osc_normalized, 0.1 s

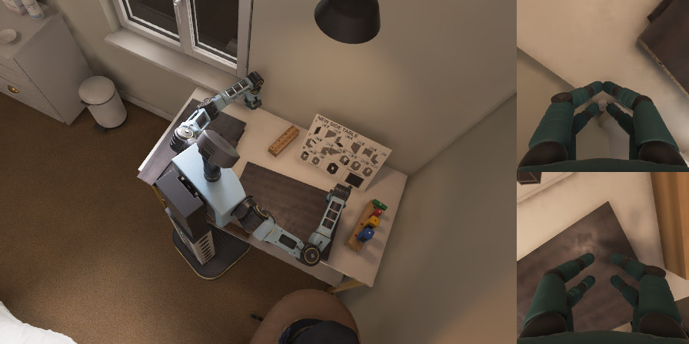R 489 -396 876, 18 -1 -98, -6 -100 0, 21, tips 19 -19 131, 19 19 131, -19 19 131, -19 -20 131. L 597 325 815, -2 -3 -100, -89 47 1, 0, tips 19 6 130, 19 -7 131, -19 -13 132, -19 13 132. Base. Camera -245 -452 2448, 33 25 -91, 74 -67 8

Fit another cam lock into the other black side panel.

[0.000, 0.000, 0.000, 0.000, 0.000, 0.000, 0.62, 0.000, 0.000, 0.000, 0.000, 0.000, 0.000, 0.000, 0.000, 0.000, 0.000, 0.000, 0.000, -0.038, 0.009, 0.014, 0.000, 0.001, -0.042, 1.00, 0.000, 0.000, 0.000, 0.000, 0.000, 0.000, 0.000, 0.000, 0.000, 0.000, 0.000, 0.000, 0.000, 0.000, 0.000]
